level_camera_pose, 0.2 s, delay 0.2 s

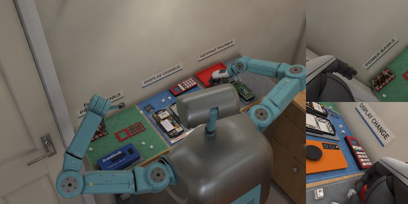R 276 1519 1457, -4 100 2, -91 -4 40, 1, tips 18 34 106, 18 57 108, 6 44 67. L -272 1228 1015, 0 100 0, 53 0 -85, 96, tips 15 12 123, 21 -106 124, 4 -106 125. Base. Camera 1551, -3 74 67, 100 4 0
R569880614496600502409496540001t500500500i500500500m500500500 L432807504500600500553500415096t500500500i500500500m500500500 B500500500

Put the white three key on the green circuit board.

R574879615498600502426497567000t501502499i500498499
